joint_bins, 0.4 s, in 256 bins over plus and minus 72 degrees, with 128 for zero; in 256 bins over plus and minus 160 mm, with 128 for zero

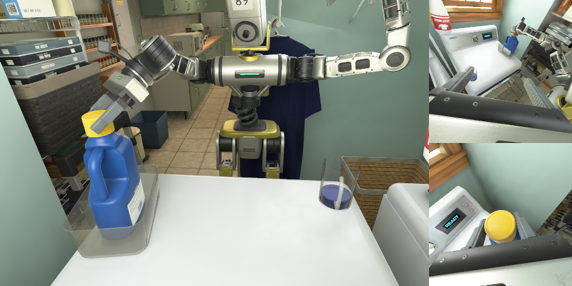R joints 115 21 -110 52 -119 79 74, 695 -308 1260, 60 -57 -56, -69 -72 0, 57. L joints 109 66 -20 102 -60 107 18, 270 286 1463, 62 -63 -47, -71 -70 0, 110. Torso joints 472. Camera 1144 30 1453, -87 -16 -46, -15 99 -5

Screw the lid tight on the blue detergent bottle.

122 109 127 95 129 137 129 110 128 128 128 128 128 128 128 255 128
